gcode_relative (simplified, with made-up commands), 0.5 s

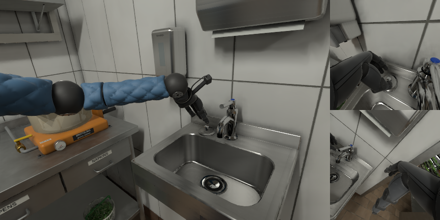R 563 -199 1253, 0 0 -100, 100 0 0, 96, tips 17 -13 122, 29 106 124, 6 107 125, -18 107 121. L 722 146 1043, 37 -34 -86, -71 -70 -2, 34, tips 17 -21 124, 26 -72 124, 6 -72 124, -13 -40 67. Camera 172 -172 1316, 68 64 -35, 66 -75 -8

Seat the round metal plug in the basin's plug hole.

T2 G91 G1 X7.8 Y-1.0 Z-25.8 A-0.1 B0.5 C0.0 S33.1
T2 M100 (thumb) -0.1 -1.6 0.0
T2 M100 (middle) 0.0 1.0 0.0
